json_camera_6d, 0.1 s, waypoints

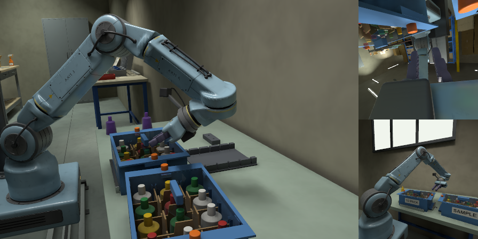R -57 51 795, -80 51 32, -23 25 -94, 25. Base. Camera 401, -4 -97 -25
{"arm": {"position": [-0.057, 0.051, 0.795], "rotation": [0.562, 0.823, 0.081, -0.225, 0.247, -0.943], "gripper": 0.025}, "base": [0.000, 0.000, 0.000]}

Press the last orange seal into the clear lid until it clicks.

{"arm": {"position": [-0.047, 0.017, 0.783], "rotation": [0.566, 0.821, 0.080, -0.225, 0.247, -0.943], "gripper": 0.060}, "base": [0.000, 0.001, 0.000]}
